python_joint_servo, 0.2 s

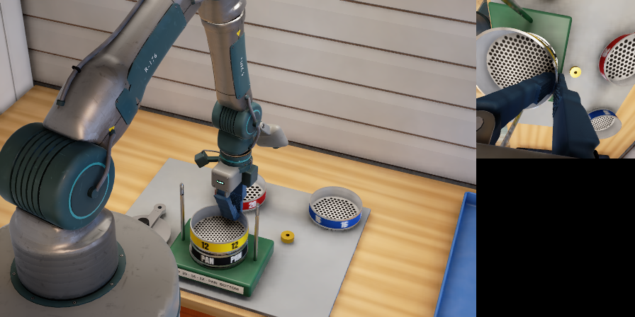R joints 31 56 111 1 13 86, 446 -244 106, 0 1 -100, 88 -47 -1, 3. Torso joints 392. Base. Camera -834 -267 1203, 80 1 -60, 3 -100 2
arm.servo_j([0.533, 0.977, 1.939, 0.018, 0.229, 1.507])
arm.gripper.move(0.003)
torso.move(0.392)
base.move(0.000, 0.000, 0.000)

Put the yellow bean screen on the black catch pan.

arm.servo_j([0.533, 0.993, 1.931, 0.020, 0.222, 1.505])
arm.gripper.move(0.000)
